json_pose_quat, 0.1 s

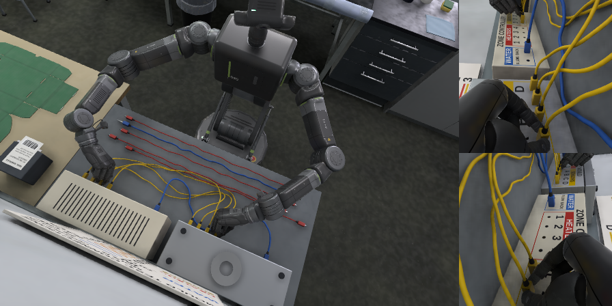R 707 -307 59, 71 5 -71, 1 100 8, 1, tips 16 36 124, 16 59 126, 7 45 63, -10 43 56, -22 41 51. L 705 149 58, 71 -11 -69, -2 99 -17, 2, tips 16 -35 124, 16 -58 126, 7 -45 63, -10 -43 56, -22 -42 51. Base. Camera 819 133 951, -42 -6 -90, -39 91 12
{"right": {"position": [0.707, -0.307, 0.059], "rotation": [0.381, 0.018, 0.924, 0.036], "gripper": 0.001, "thumb": [0.016, 0.036, 0.124], "index": [0.016, 0.059, 0.126], "middle": [0.007, 0.045, 0.063], "ring": [-0.010, 0.043, 0.056], "little": [-0.022, 0.041, 0.051]}, "left": {"position": [0.705, 0.149, 0.058], "rotation": [0.385, -0.042, 0.919, -0.076], "gripper": 0.002, "thumb": [0.016, -0.035, 0.124], "index": [0.016, -0.058, 0.126], "middle": [0.007, -0.045, 0.063], "ring": [-0.010, -0.043, 0.056], "little": [-0.022, -0.042, 0.051]}, "base": [0.000, 0.000, 0.000]}

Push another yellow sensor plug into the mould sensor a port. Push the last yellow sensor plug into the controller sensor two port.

{"right": {"position": [0.699, -0.307, 0.076], "rotation": [0.381, 0.069, 0.922, 0.013], "gripper": 0.002, "thumb": [0.016, 0.034, 0.123], "index": [0.016, 0.060, 0.125], "ring": [-0.011, 0.042, 0.056]}, "left": {"position": [0.697, 0.152, 0.076], "rotation": [0.397, -0.101, 0.911, -0.042], "gripper": 0.003, "thumb": [0.016, -0.034, 0.124], "index": [0.016, -0.060, 0.125], "middle": [0.006, -0.045, 0.063], "ring": [-0.011, -0.043, 0.056], "little": [-0.021, -0.042, 0.051]}}
